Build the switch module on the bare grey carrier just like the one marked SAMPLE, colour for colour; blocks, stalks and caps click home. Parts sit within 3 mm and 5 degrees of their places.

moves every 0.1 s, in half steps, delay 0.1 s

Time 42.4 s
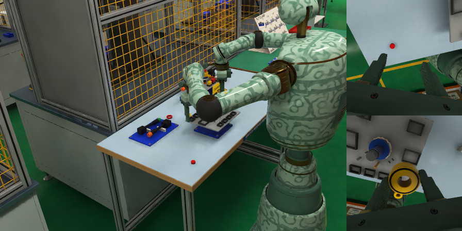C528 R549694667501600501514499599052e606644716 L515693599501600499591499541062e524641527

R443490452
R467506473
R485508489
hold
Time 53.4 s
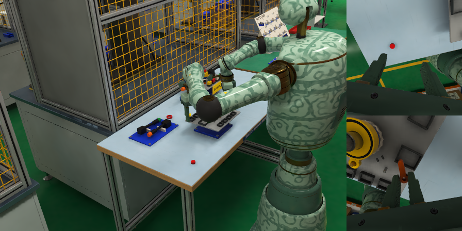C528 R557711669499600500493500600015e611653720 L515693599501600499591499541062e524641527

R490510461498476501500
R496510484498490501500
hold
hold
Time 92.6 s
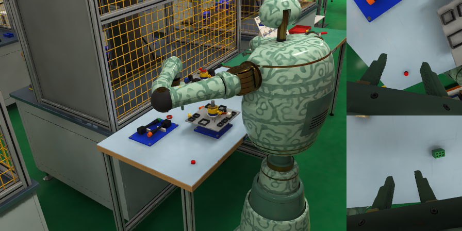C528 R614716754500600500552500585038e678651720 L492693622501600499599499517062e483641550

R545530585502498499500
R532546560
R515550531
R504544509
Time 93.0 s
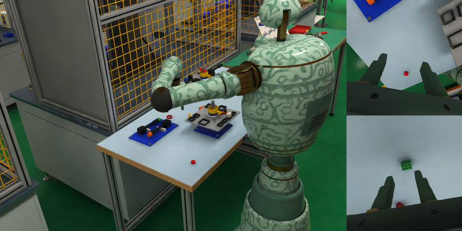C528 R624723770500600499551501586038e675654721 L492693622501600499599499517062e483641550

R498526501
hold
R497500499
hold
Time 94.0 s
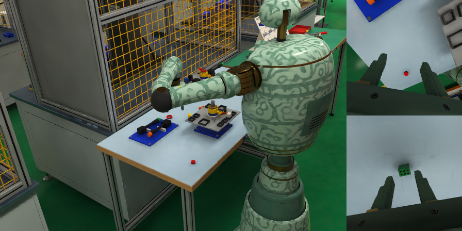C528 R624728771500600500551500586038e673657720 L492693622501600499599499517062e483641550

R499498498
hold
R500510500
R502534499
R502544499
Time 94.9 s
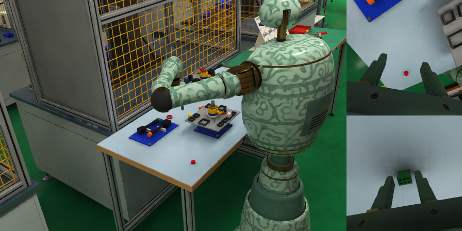C528 R624737771500600500551500586038e671661720 L492693622501600499599499517062e483641550

hold
hold
R502498499502500499462
hold
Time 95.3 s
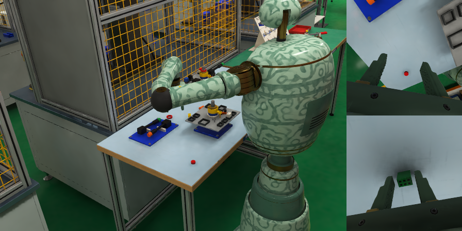C528 R623738771500600500551500586038e670661720 L492693622501600499599499517062e483641550

hold
hold
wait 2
R496476491
R488456477
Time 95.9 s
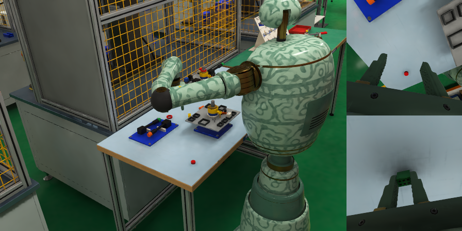C528 R624737770501600501551499586023e671661720 L492693622501600499599499517062e483641550

R470454443
R453466409498502501500
R445472391498504501500
R441476384498504501500
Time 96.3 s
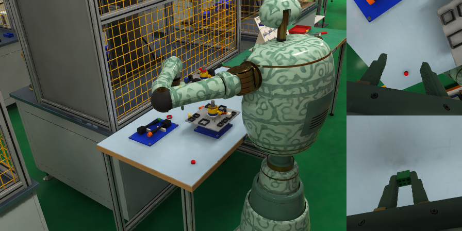C528 R616728756500600502552498585023e676657720 L492693622501600499599499517062e483641550

R441478384497504499500
R440478382496504500500
R440478382
R438476383498504501500
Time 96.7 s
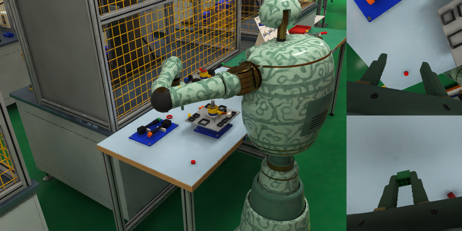C528 R603724732500600502554499584023e675657720 L492693622501600499599499517062e483641550

R439476385
R441476384497504499500
R441476384497504499500
R441478384500504500500
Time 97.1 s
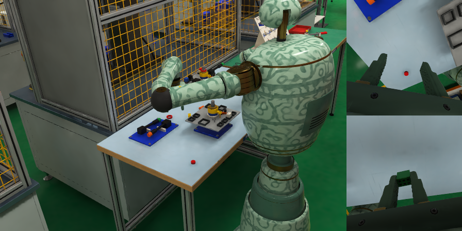C528 R590719707500600501557499582023e662657723 L492693622501600499599499517062e483641551

R441478384
R441476384498504501500
R441476384
R442476388498504501500
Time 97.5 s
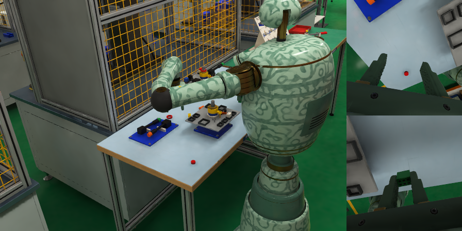C528 R577714682500600502559499581023e640656722 L492693622501600499599499517062e483641551

R448480396
R453486409498502501500
R467498436498502501500
R480510463
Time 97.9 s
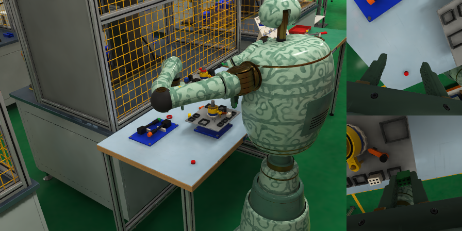C528 R566710661500600501561499580023e616652715 L492693622501600499599499517062e483641551

R493510483
hold
hold
hold
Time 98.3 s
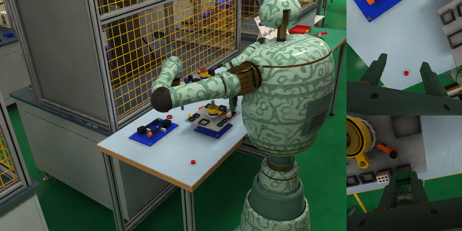C528 R564712658499600500561500579023e612653712 L492693622501600499599499517062e483641551

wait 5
R499506503492502497500
R499514503484502494500e519532503
R501520502
R500518500496500500500
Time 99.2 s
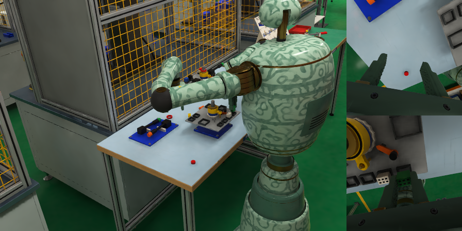C528 R564714658502600495562503579023e614656713 L492693622501600499599499517062e483641550

R500512500
R501506502503500501500
R500510500510500504500
R500514500516500506500
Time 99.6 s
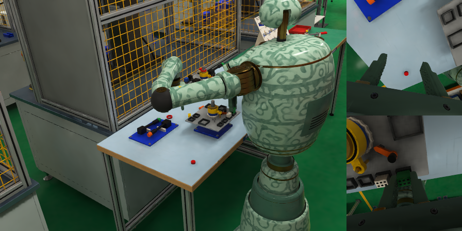C528 R564716659502600494562504579023e615658712 L492693622501600499599499517062e483641550

R500512500512500504500
hold
R500498500500500500500
hold
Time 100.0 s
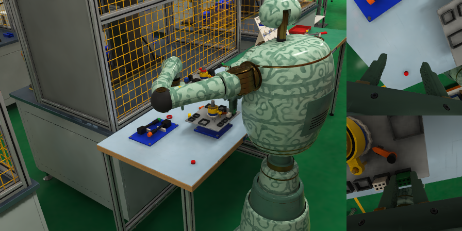C528 R564718658500600501562499579023e612657711 L492693622501600499599499517062e483642550

R500500500
R500512500
R500522500
R500522500
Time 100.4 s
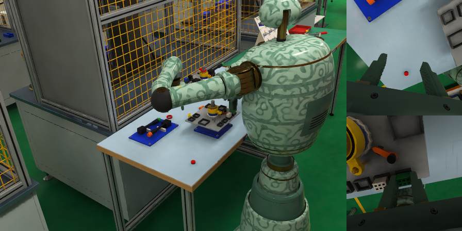C528 R564718658499600501562499579023e613658711 L492693622501600499599499517062e483641550

hold
hold
R501510502
R501498502
R501496502
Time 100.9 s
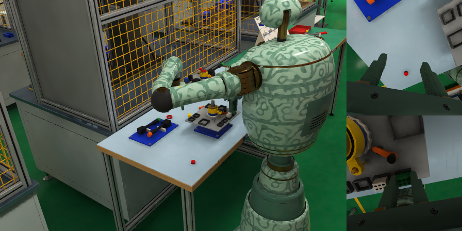C528 R564718658499600501562500579023e613658711 L492693622501600499599499517062e483642551

hold
hold
hold
R498496501502500499510
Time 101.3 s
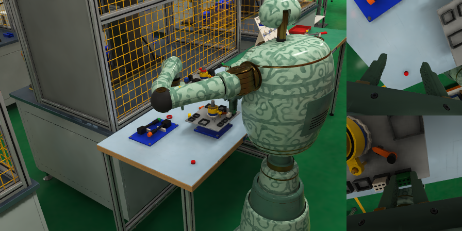C528 R564718658499600501562500579023e613658711 L492693622501600499599499517062e483642550

R500496500502500499507
R500496500500500500500
hold
hold
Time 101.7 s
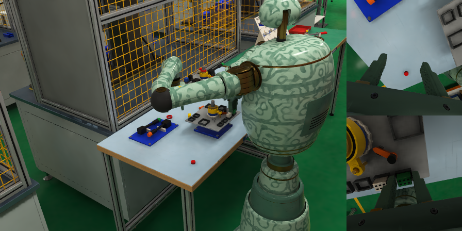C528 R564718658500600501562499579030e612657711 L492693622501600499599499517062e483641550

hold
R502474499
R501444502e497462508
R502420514e504442516
R505414533500502500516e518434523
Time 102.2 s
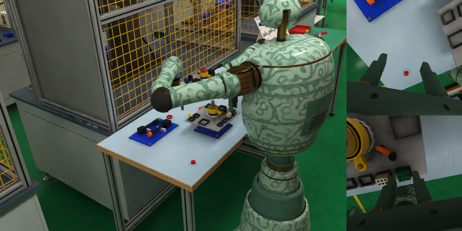C528 R564712659499600501562499579030e612653712 L492693622501600499599499517062e483641550

R509450572500506500500e548464532
R512498606500508500500e574504536
R514524622499510498500e583526532
R515532624500510500500
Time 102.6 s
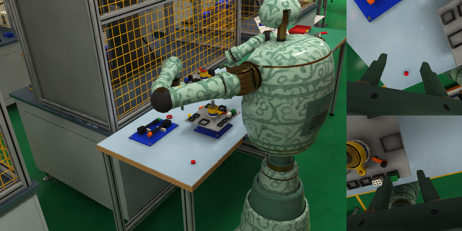C528 R565702673499600501564500577046e621646719 L492693622501600499599499517062e483641550

R514534622500510500500
R514534622502508499500
R512534623502508499500
R512534623503510501500
